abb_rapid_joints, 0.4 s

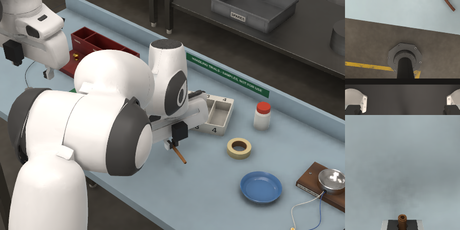R joints 12 23 2 108 -6 53 -46, 664 -219 54, -4 -8 -100, 89 -45 0, 7. L joints 33 -5 5 108 0 77 38, 484 30 302, 0 0 -100, 0 -100 0, 80. Camera -200 -767 1014, 64 41 -65, 53 -85 0
T_ROB_R: MoveAbsJ [11.9,22.7,2.3,107.8,-5.8,52.9,-45.7], vmax, fine, tool0;
T_ROB_R: g_MoveTo 6.9;
T_ROB_L: MoveAbsJ [32.9,-4.7,4.8,107.6,0.4,77.0,37.6], vmax, fine, tool0;
T_ROB_L: g_MoveTo 80.0;

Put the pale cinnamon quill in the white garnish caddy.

T_ROB_R: MoveAbsJ [15.4,34.9,0.5,85.2,-0.1,59.6,-22.6], vmax, fine, tool0;
T_ROB_R: g_MoveTo 0.0;
